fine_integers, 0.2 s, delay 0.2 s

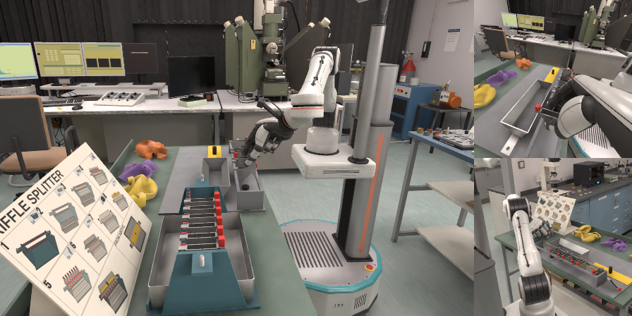R 464 455 151, 48 -5 -87, 3 -100 7, 13, tips 21 48 176, 34 82 178, 8 82 178, -14 60 79, -31 59 72. Base. Camera 546 1415 509, -5 -94 -35, -100 5 1
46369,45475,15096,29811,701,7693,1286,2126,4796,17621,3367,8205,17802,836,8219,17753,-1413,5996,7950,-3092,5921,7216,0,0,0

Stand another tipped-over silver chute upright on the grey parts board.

46498,45539,14357,29934,675,7599,0,2249,5926,17259,3263,7641,17614,887,7725,17488,-1435,6035,7914,-3032,5916,7211,3,-18,-1
